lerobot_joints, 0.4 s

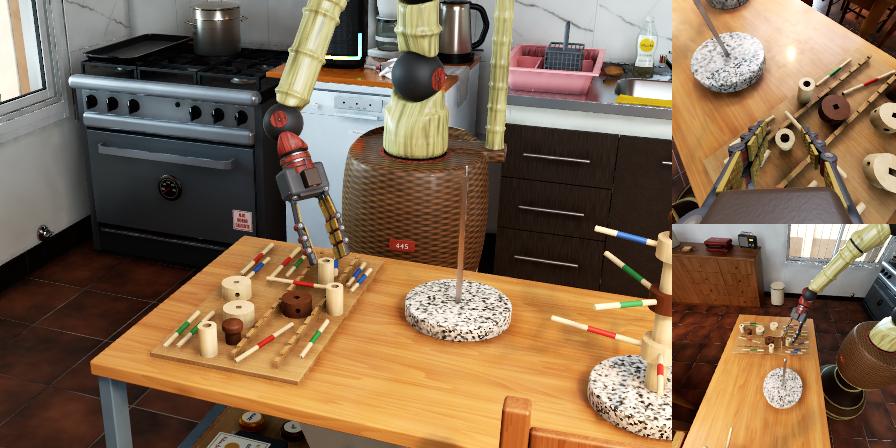R joints 27 4 51 95 64 38 -128, 556 -99 84, 39 42 -82, 73 -69 0, 54. Torso joints 180. Base. Camera 2093 287 795, -90 -21 -38, -23 97 0
{"j1.pos": 27.5, "j2.pos": 3.6, "j3.pos": 51.4, "j4.pos": 94.6, "j5.pos": 63.5, "j6.pos": 38.2, "j7.pos": -128.4, "grip.pos": 41, "t1.pos": 180.0, "forward.pos": 0.0, "left.pos": 0.0, "turn_left.pos": 0.0}

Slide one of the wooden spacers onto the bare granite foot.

{"j1.pos": 27.6, "j2.pos": 4.9, "j3.pos": 53.5, "j4.pos": 92.9, "j5.pos": 65.7, "j6.pos": 37.5, "j7.pos": -131.2, "grip.pos": 41, "t1.pos": 180.0, "forward.pos": 0.1, "left.pos": -0.2, "turn_left.pos": 0.0}
